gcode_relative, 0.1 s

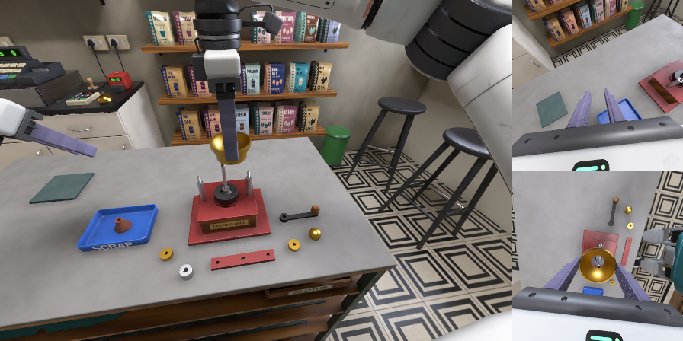R 503 -103 225, 0 -1 -100, -98 19 0, 85. L 630 202 198, 51 -35 -79, -57 -82 0, 32. Base. Camera 150 -29 434, 73 -27 -63, -35 -94 0

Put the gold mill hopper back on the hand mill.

T1 G91 G1 X-1.0 Y6.1 Z-0.1 A0.0 B0.0 C0.0 S75.4
